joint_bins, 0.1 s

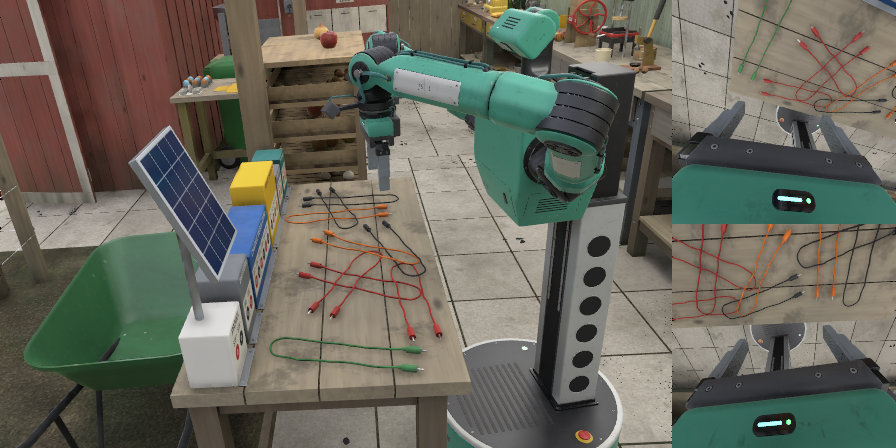R joints 123 40 -87 120 -56 98 -97, 403 -132 1171, 0 0 -100, 0 -100 0, 110. L joints 144 50 -119 103 124 -97 46, 506 292 1203, 0 0 -100, 0 -100 0, 110. Torso joints 584. Base. Camera 687 1338 1610, -7 -90 -44, -99 12 -8

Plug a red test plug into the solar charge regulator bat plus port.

128 128 128 128 128 128 128 255 128 128 128 128 128 128 128 162 128 128 128 128
